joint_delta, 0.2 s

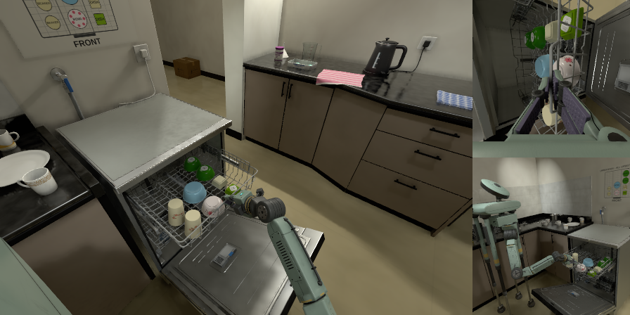R joints 44 34 -85 111 56 -56 -116, 675 354 687, 24 80 -54, -7 -54 -84, 5. Torso joints 603. Base. Head 32 39. Camera 228 44 1344, 66 41 -63, 52 -85 0

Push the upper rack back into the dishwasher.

R374517552442460533549495 B500500500
